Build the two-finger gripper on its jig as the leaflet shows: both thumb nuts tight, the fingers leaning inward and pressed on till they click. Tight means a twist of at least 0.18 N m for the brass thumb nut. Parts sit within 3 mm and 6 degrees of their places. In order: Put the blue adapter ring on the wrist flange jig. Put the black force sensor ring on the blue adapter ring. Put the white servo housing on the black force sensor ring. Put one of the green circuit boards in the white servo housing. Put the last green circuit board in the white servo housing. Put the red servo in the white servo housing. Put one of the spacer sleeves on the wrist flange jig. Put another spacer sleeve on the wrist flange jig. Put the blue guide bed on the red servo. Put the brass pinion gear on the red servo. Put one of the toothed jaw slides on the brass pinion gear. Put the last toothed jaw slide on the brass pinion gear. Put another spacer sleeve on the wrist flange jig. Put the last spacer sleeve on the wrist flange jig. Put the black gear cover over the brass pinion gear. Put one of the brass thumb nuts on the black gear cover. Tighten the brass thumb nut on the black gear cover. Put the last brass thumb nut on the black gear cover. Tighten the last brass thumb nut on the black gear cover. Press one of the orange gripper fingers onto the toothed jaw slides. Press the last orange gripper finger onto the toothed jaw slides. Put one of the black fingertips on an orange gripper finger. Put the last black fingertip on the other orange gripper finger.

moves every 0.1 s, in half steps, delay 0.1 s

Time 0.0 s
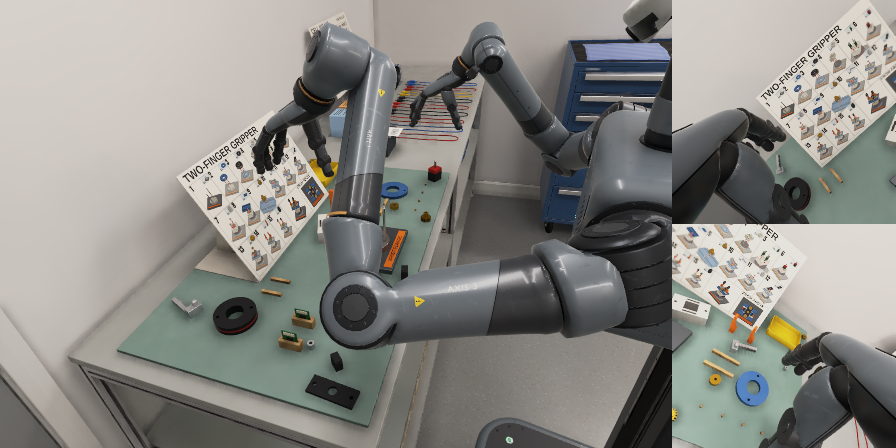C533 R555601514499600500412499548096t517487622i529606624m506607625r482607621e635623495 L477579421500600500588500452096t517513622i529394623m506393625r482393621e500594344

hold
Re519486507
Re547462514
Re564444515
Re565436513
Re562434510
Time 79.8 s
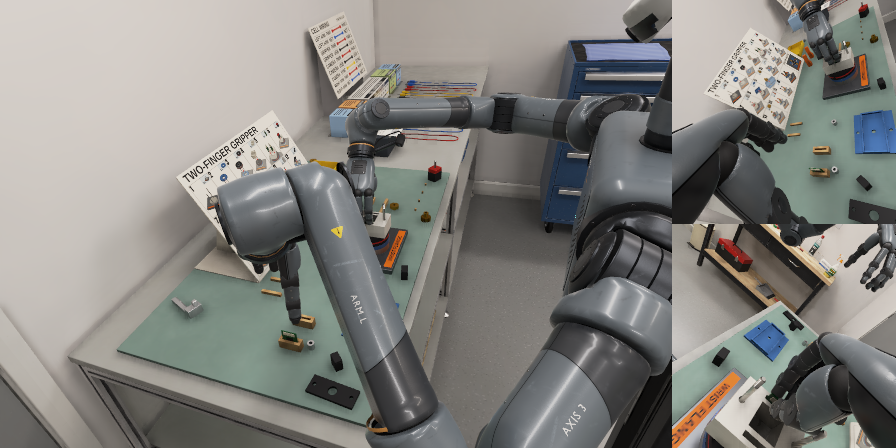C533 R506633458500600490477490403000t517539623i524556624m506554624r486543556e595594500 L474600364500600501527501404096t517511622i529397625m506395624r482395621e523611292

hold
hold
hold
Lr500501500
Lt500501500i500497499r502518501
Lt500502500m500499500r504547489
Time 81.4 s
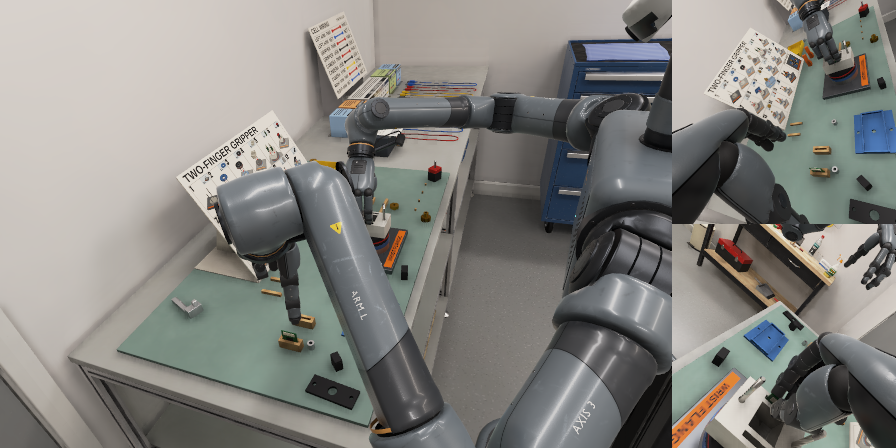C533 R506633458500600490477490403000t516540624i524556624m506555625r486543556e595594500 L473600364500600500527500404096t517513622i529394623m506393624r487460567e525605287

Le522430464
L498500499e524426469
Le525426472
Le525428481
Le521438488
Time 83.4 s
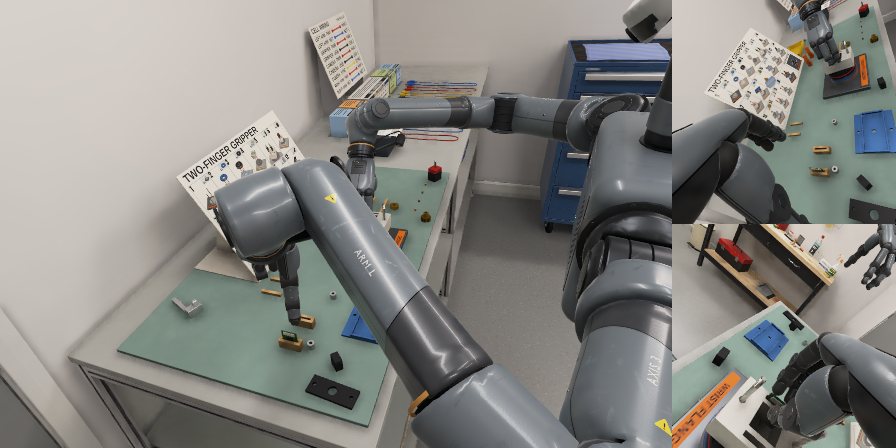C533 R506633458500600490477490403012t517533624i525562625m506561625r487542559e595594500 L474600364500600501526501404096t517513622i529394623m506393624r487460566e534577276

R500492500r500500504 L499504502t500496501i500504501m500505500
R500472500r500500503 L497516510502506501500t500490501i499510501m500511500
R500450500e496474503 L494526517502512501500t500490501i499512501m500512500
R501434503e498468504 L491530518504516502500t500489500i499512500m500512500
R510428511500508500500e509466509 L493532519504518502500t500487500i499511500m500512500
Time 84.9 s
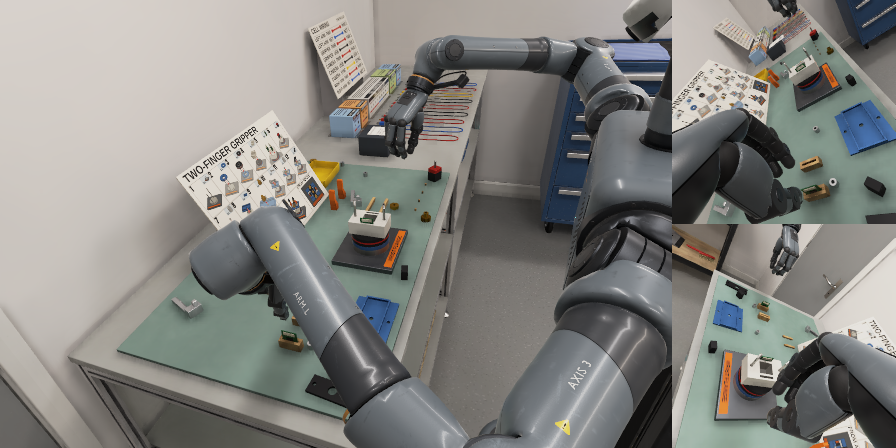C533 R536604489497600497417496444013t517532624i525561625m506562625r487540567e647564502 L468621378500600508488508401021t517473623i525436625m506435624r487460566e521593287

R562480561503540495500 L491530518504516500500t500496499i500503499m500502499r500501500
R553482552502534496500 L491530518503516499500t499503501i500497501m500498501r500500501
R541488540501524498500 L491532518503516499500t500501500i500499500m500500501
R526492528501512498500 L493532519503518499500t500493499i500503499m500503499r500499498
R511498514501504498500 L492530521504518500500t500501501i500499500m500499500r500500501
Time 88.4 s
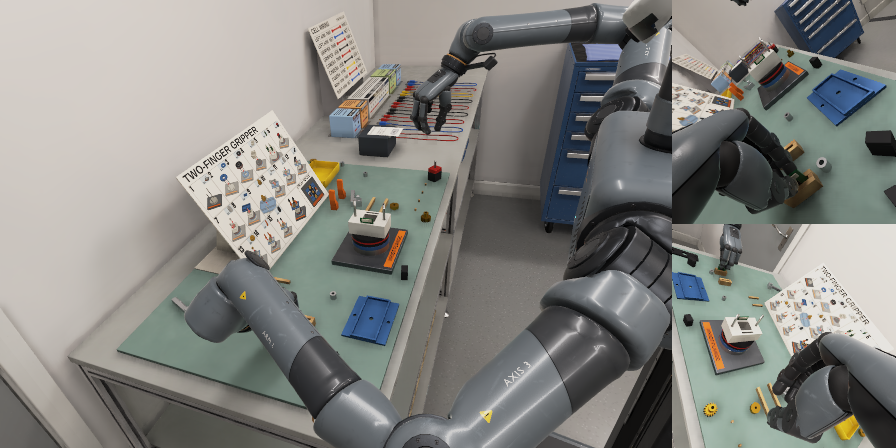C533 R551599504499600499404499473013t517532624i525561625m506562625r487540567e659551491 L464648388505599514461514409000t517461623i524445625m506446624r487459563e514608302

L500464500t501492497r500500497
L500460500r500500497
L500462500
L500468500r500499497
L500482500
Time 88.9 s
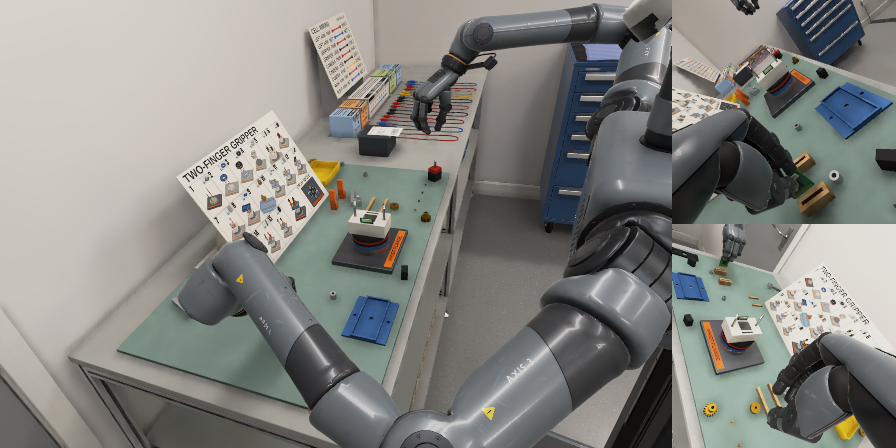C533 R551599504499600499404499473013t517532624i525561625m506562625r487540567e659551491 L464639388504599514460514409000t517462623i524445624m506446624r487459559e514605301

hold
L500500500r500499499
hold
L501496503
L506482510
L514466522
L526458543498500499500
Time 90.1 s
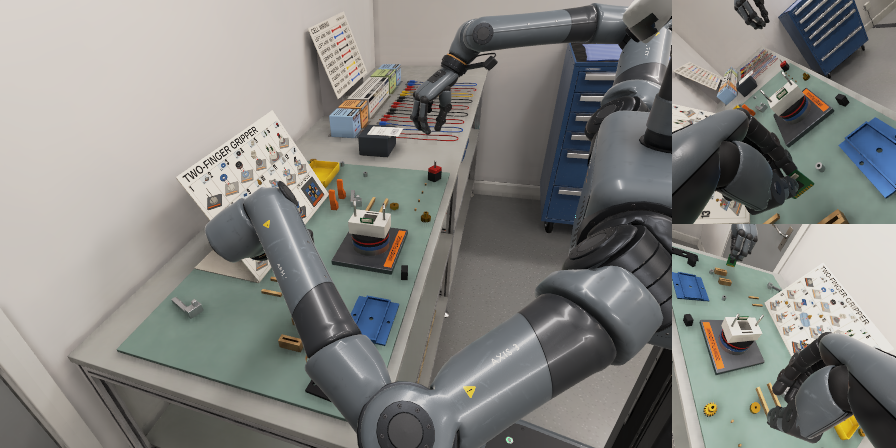C533 R551599504499600499404499473013t517532624i525561625m506562625r487540567e659551491 L475626406505599512460513409000t517462623i524445624m506446624r486458557e509603309

L550470584499500502500
L552472585
L552472585
L552472585500500500500
L550472584
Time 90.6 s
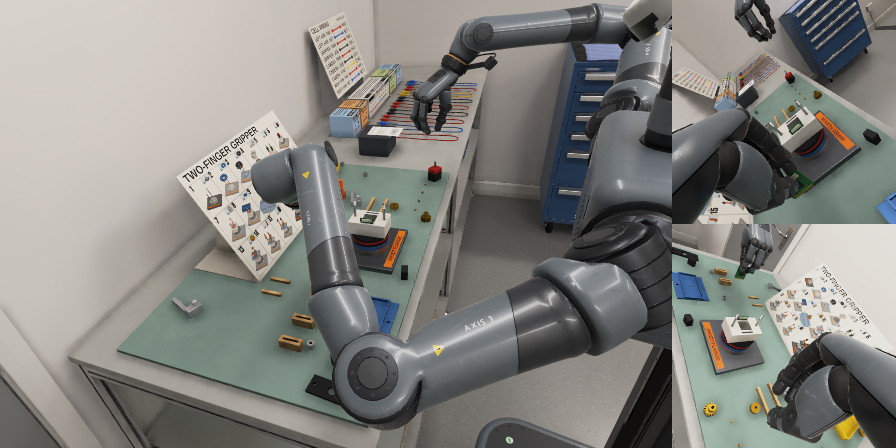C533 R551599504499600499404499473013t517532624i525561625m506562625r487540567e659551491 L488618430505599511460512409000t517462623i524445624m506446624r486458557e503601325

L550472584
L550474584500500500500
L552480585
L550496584
L548514581500502500500e510492567
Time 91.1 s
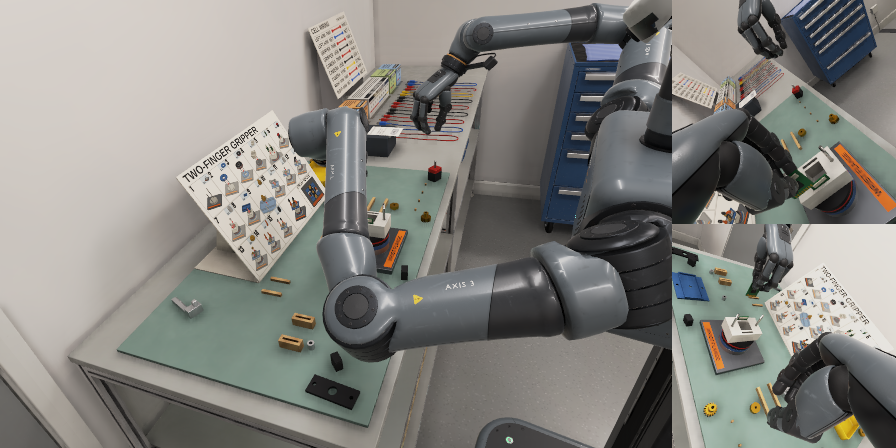C533 R551599504499600499404499473013t517532624i525561625m506562625r487540567e659551491 L502611454505599510460511409000t517462623i524445624m506446624r486458557e501598346

L535538557
L518556531
L507556512
L501542503
L498522499
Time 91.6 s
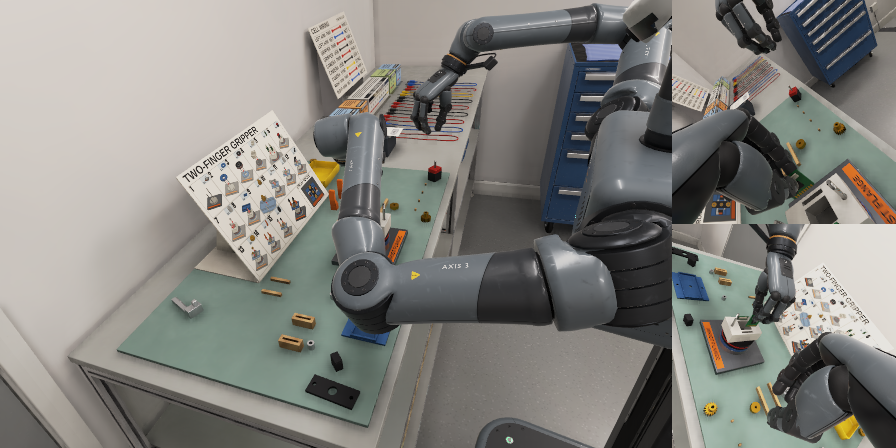C533 R551599504499600499404499473013t517532624i525561625m506562625r487540567e660551490 L510621467505599509459511410000t517462623i524445624m506446624r486458557e504600357

hold
hold
hold
L501506498502500501500
L500512500
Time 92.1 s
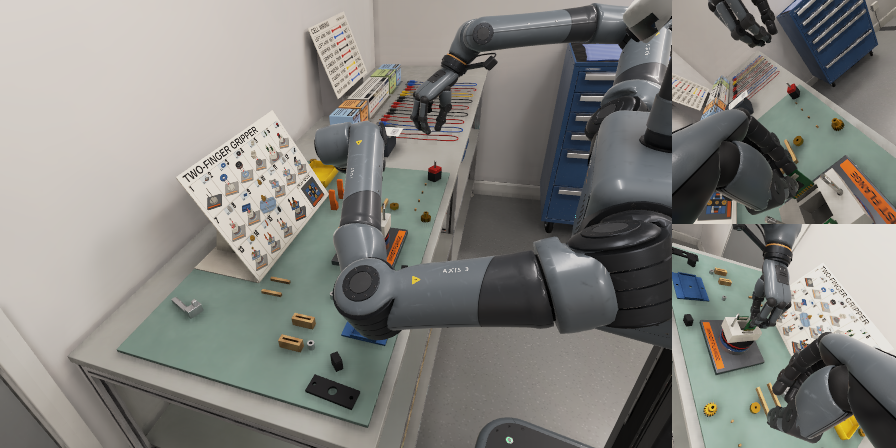C533 R551599504499600499404499473013t517532624i525561625m506562625r487540567e659551491 L510624467505599510459511410000t517462623i524445624m506446624r486458557e504602356

L500514500502498501500
L500512500
hold
L500502500
L500500500
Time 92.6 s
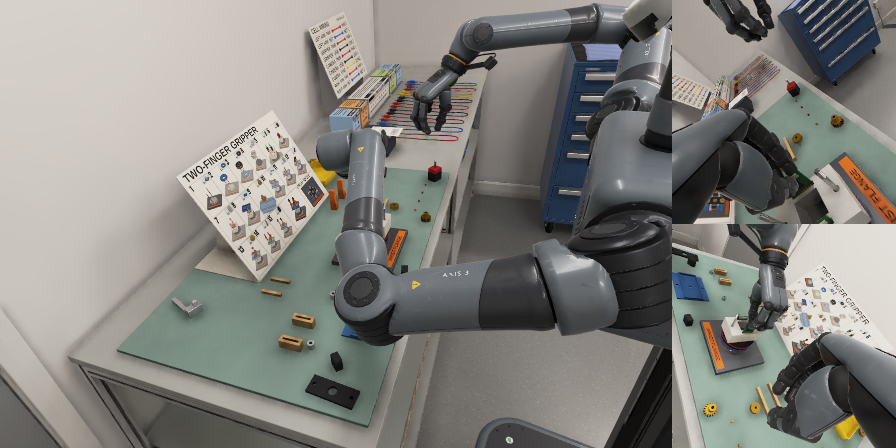C533 R551599504499600499404499473013t517532624i525561625m506562625r487540567e659551491 L510627467505599511460512409000t517462623i524445624m506446624r486458557e504604355

hold
L500500500
L500510500499502502500
L501522498501504503500
L501524498
L500520500
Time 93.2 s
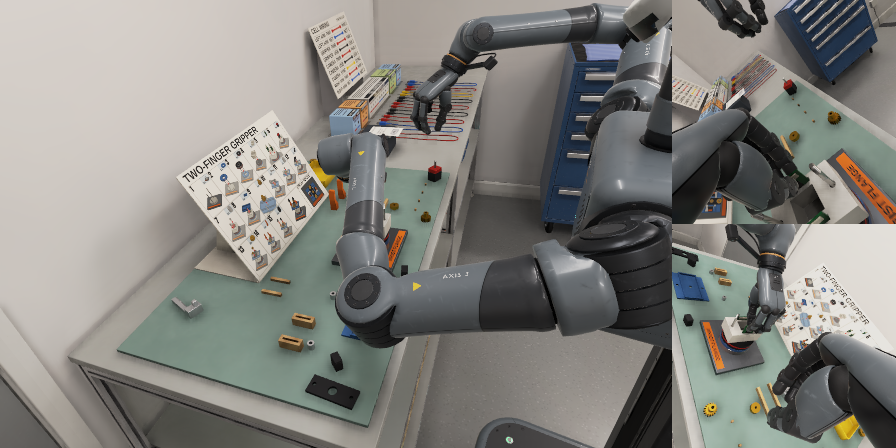C533 R551599504499600499404499473013t517532624i525561625m506562625r487540567e659551490 L510631467504599511458512410000t517462623i524445624m506446624r486458557e505605355

L500516500
L500514500
hold
hold
hold
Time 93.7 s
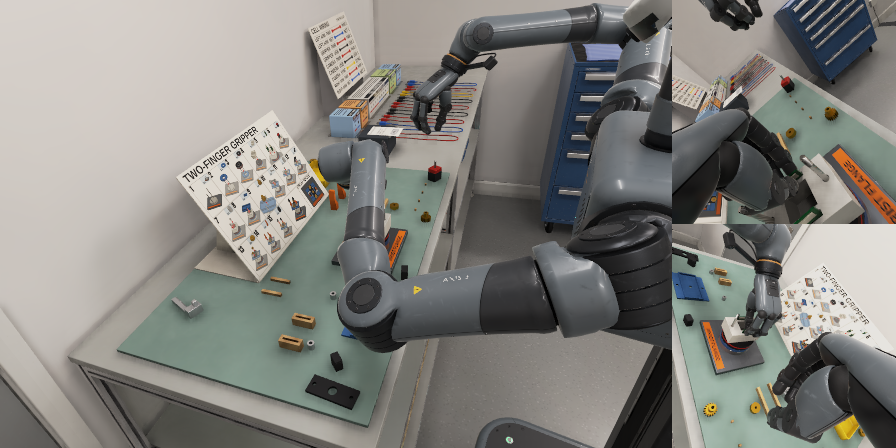C533 R551599504499600499404499473013t517532624i525561625m506562625r487540567e659551490 L510633468504599511458512410000t517462623i524445624m506446624r486458557e505606355

Rt500499500i500502501m500499499
Rt500490502i501513503m500493494
Rt500474502i503528503m500482477
Rt500465499i503534499m500483462
Rt500467496i503529496m500491464
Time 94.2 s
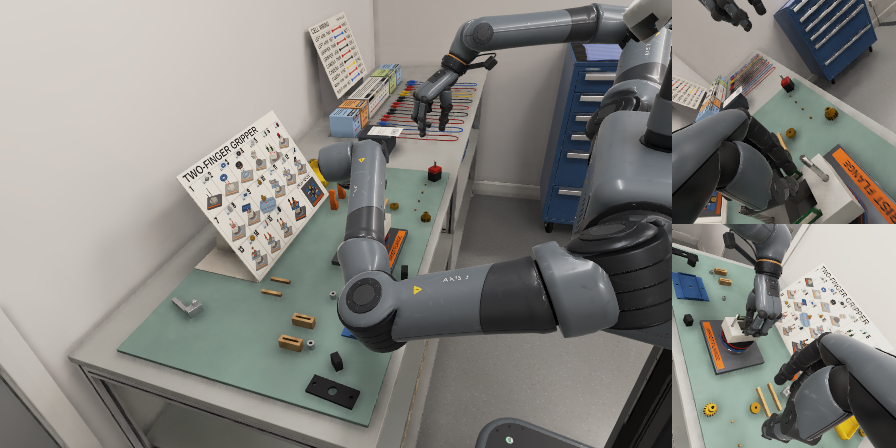C533 R551599504499600499404499473042t517508626i527590628m506544599r487540567e659551490 L510633468504599511458512410000t517462623i524445624m506446624r486458557e505606355

Rm500500476
hold
hold
hold
Rm500500499 Lt501496499i500503499m500502499
Lt500499500i500501500m500501500
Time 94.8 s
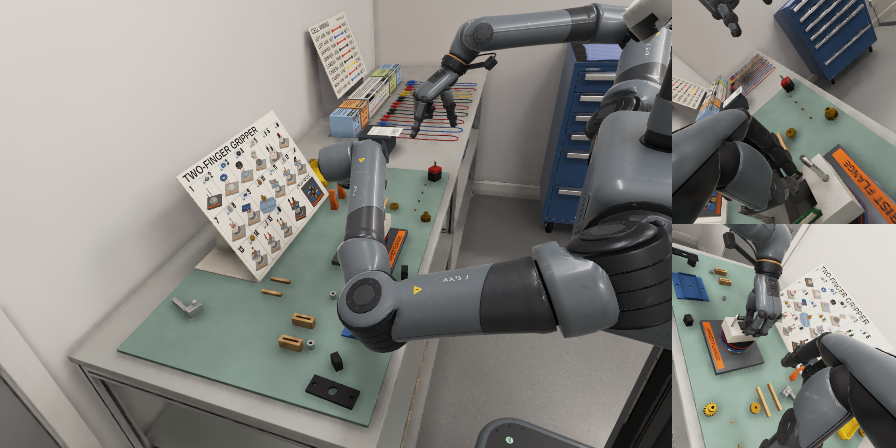C533 R551599504499600499404499473069t517488622i529604624m506544575r487540567e659551490 L510633468504599511458512410000t517462623i524445624m506446624r486458557e505606355

Lt500501500i500499500m500499500
Lt500501500i500498500m500498500
Lt500502500i500497500m500497500
Lt500503500i500497500m500497500
Lt500504500i500497500m500496500
hold
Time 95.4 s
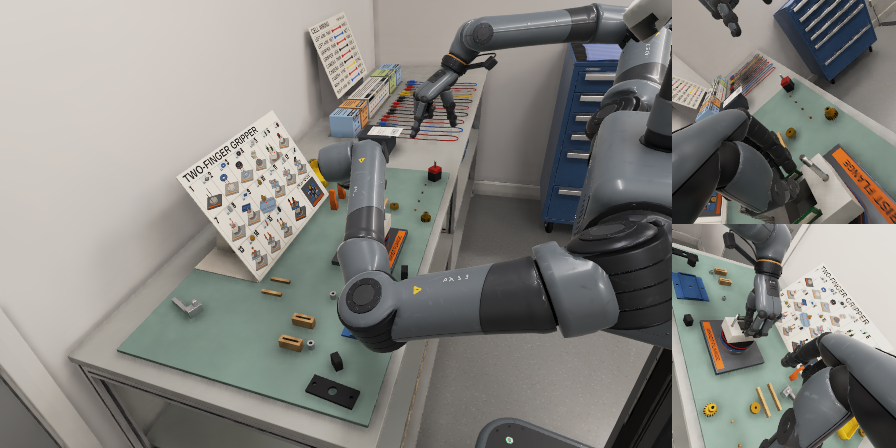C533 R551599504499600499404499473070t517487622i529604624m506544575r487540567e659551491 L510633468504599511458512410007t517465623i525441625m506443624r486458557e505606355

Lt500501500i500498500m500497500r500501504
Lt500501500r500502506
R503508508505496503500t500505502i499495501 L500486500i500499500r500502506
R509522522512492508500t500510502i499489501 L500464500i500499500r500501505
R517536537518486513500t500511501i499490500 L499442497r500500504
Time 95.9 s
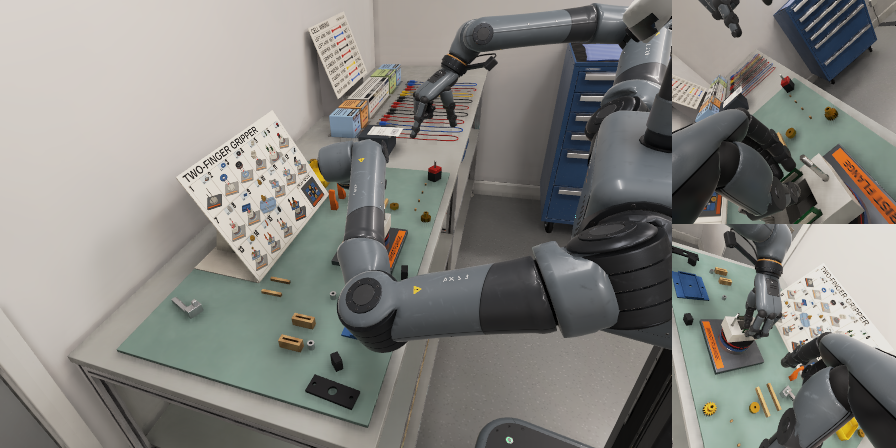C533 R551600505498600501404499471068t517488622i529602625m506544575r487540567e660551490 L510632468504599511458512410012t517467623i525439625m506439624r487460563e505606355

R523548549523482518500t500511500i499493499 L499426493
R524554556526480519500t500510500i499493499 L492426471500496500500
R525556559525478521500t500512500i499490500 L479444439497488501500e482476445
R523554558524480520500t500512500i499489500 L468462411497482501500e483484416
R523552558522484519500t500506500i499494500 L464474400496480500500
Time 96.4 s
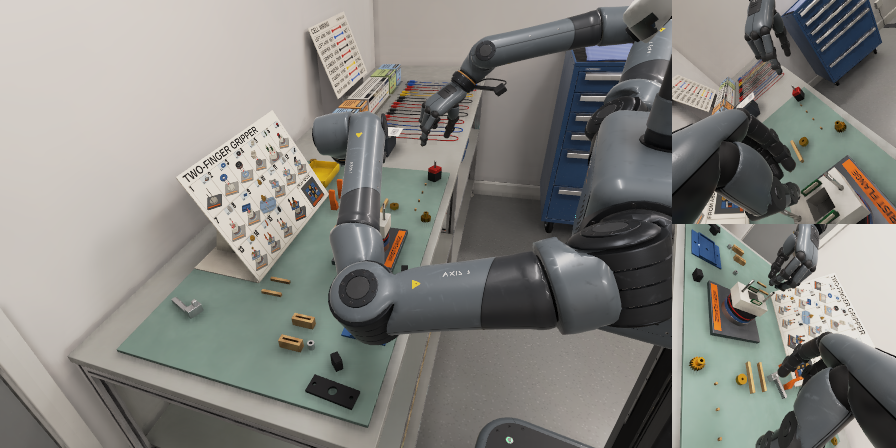C533 R557614521478595521412490453038t517509624i527583625m506544575r487540567e663549487 L507614458502599511463511408012t517468623i525438625m506439624r487460566e501598344

R523554558515488514500t500503500i500496500m500500499r500500499 L462484399496480498500
R521554561t500498500m500500501r500500501 L464488400496480498500
R521556563502498501500t500501500i500497500m500500501r500500501 L464490400494480499500
R521554561t500503500 L462492399494480499500
R519546552t500504500 L462492399496480500500
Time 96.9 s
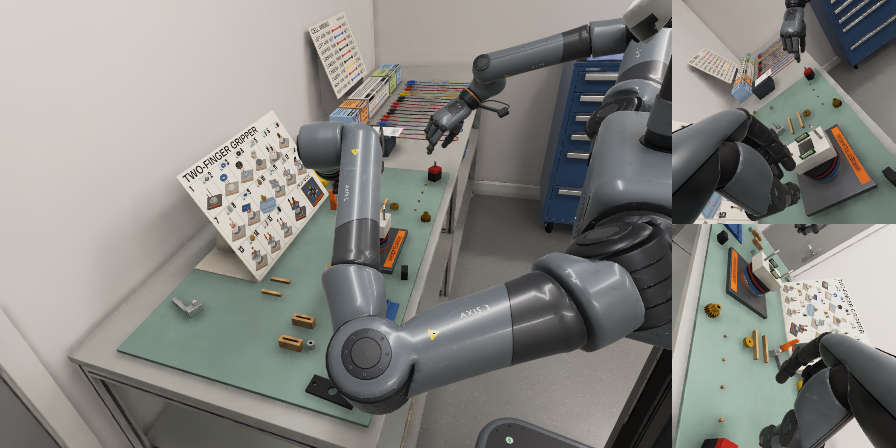C533 R562629538468591527417487446031t517513624i526577625m506544575r487540567e660555493 L497610430500600508482508402012t517468623i525438625m506439624r487460566e504597318

R514534540i500496500m500500499r500500499 L463490398496480500500
R510522525t500506499i499493499m500500498r500500498 L463488398496480498500
R504510511t500501500i500501500m500500499r500500499 L463488398496480498500
Ri500503500m500500501 L462488399494480499500e545460422
R500498500m500500501r500500501 L463488398494480499500
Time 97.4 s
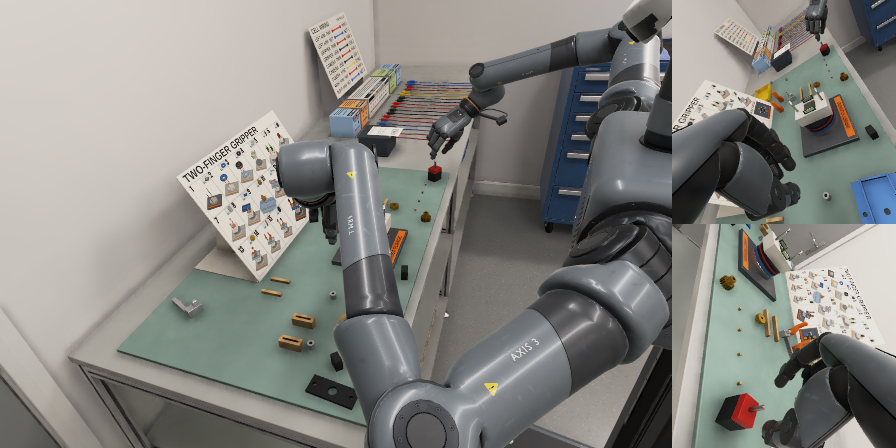C533 R564636546468591527417487446023t517518623i526572625m506544574r487540566e657558495 L488607405499600506499506400012t517468623i525438625m506439624r487460566e512592299

L463484398496478498500
L463482398496478498500
L465482403494480499500
L468482411494482499500e547476463
L472484424496486498500
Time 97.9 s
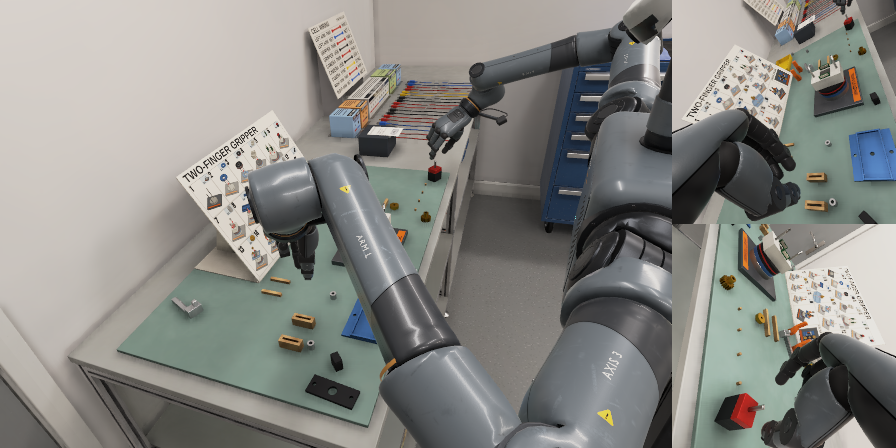C533 R564636546468591527417487446026t517517624i526575625m506544575r487540567e657558495 L478603378498600502519502402012t517468623i525438625m506439624r487460566e528579280

L478488440498490499500
L485492462
L493496483498498499500
hold
hold
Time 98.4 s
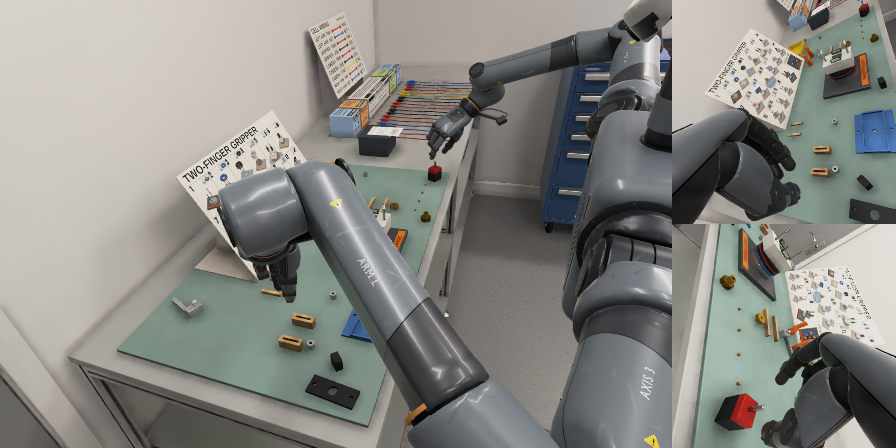C533 R564636546468591528417487446026t517517624i526575625m506544575r487540567e657558495 L474600364499600501527501404012t517468623i525438625m506439624r487460566e533582276

hold
R498516499
R498534499
R499544502
R501544503
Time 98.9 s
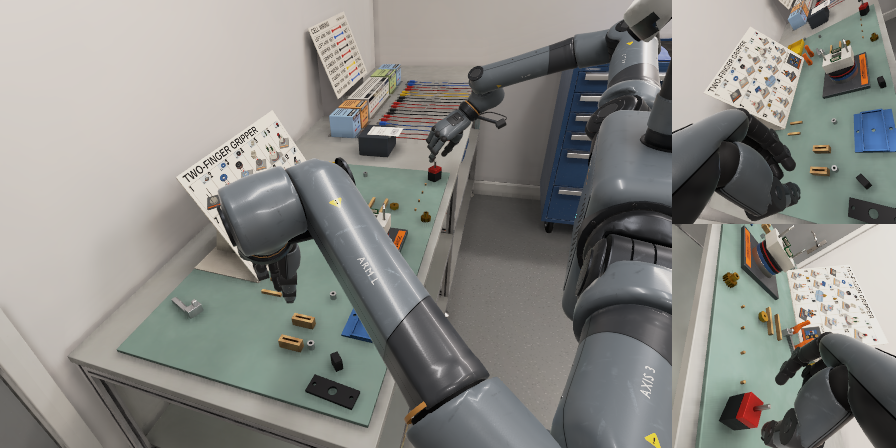C533 R564639546468591528417487446026t517517624i526575625m506544575r487540567e656559496 L474600364499600500527500404012t517468623i525438625m506439624r487460566e533581277

R500538500
R501530498
R501518498
hold
hold
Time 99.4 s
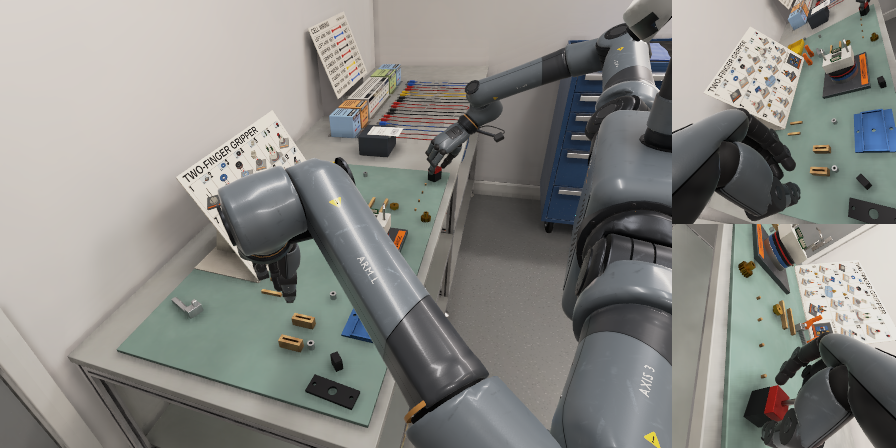C533 R564649546468591528417487446026t517517624i526575625m506544575r487540567e654563499 L474600364499600500527500404012t517468623i525438625m506439624r487460566e533581277

Rt500504500i500497500
Rt500506500i499495500
Rt500506500i499495500
Rt500505500i499495500
Rt500504500i499495500
Rt500504500i500499500
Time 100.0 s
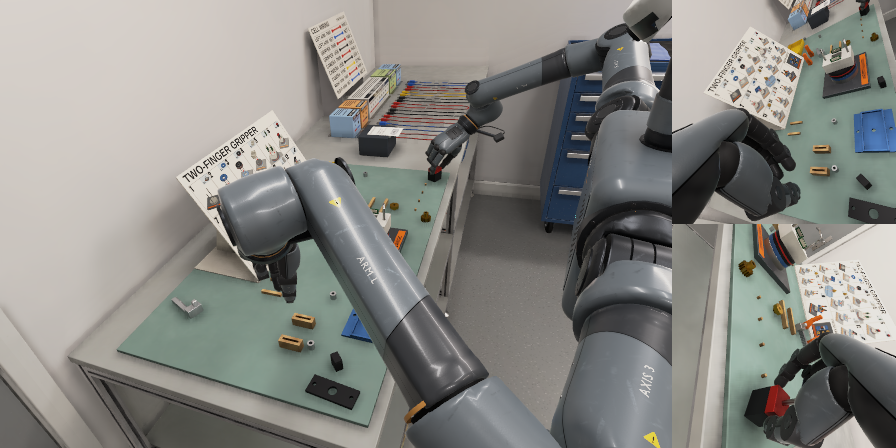C533 R564649546468591528417487446017t517523624i526570625m506544575r487540567e654563499 L474600364499600500527500404012t517468623i525438625m506439624r487460566e533581277

Ri500496499
Rt501509498i499490497m500500498r500500498
Rt502514496i499484495m500500497r500500497
Rt502515495i499484495m500500497r500500497
R500498500t502516496i499484496m500500497r500500497
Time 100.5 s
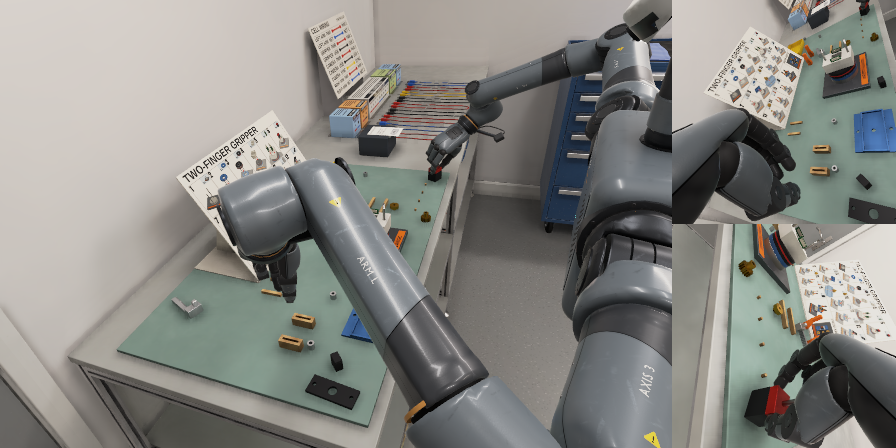C533 R564649546468591528417487446014t516526624i525568625m506544573r487540564e654563499 L474600364499600500527500404012t517468623i525438625m506439624r487460566e533581277

R500488500m500500497r500500497
R500474500m500500497r500500497
R500464500t504516496i499484495m500500497r500500497
R499458497
R498460499m500500497r500501497
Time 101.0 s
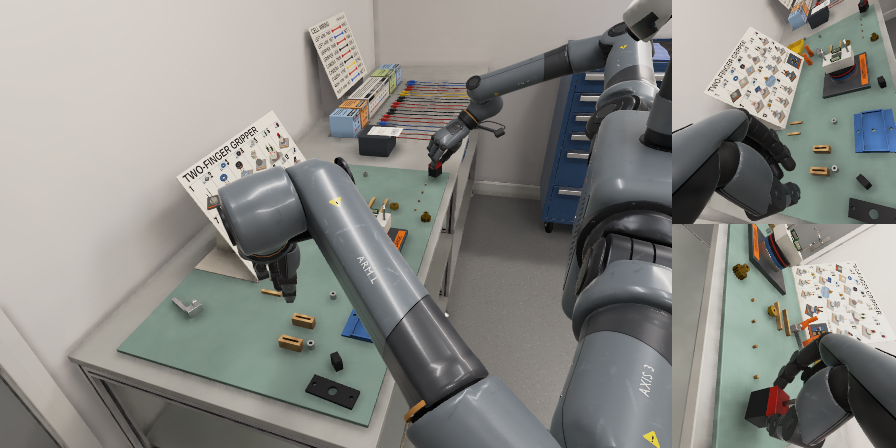C533 R564644546468591528417487446013t515526623i525567625m506544568r487540560e655561497 L474600364499600500527500404012t517468623i525438625m506439624r487460566e533581277

R500468500
R500482500m500500497
Rm500501498r500501499
hold
hold
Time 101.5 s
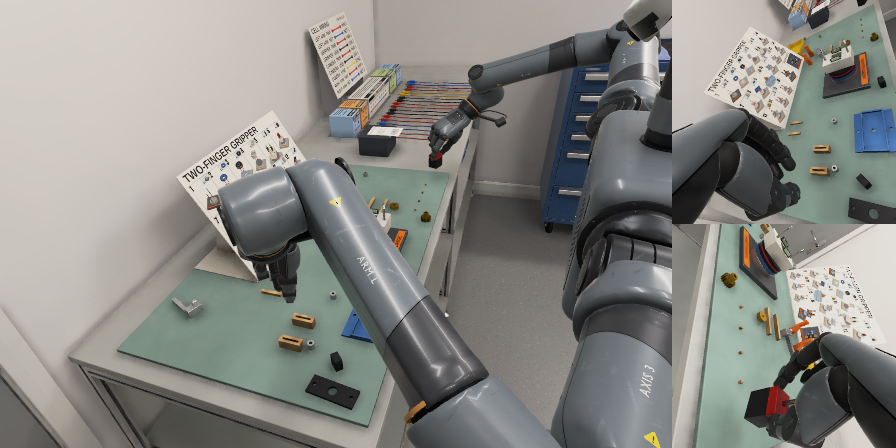C533 R564637546468591528417487446014t516526623i525567625m506545564r487542557e657559496 L474600364499600500527500404012t517468623i525438625m506439624r487460566e533581277

R489480499
R478458500
R466436497
R456426490
R448428470
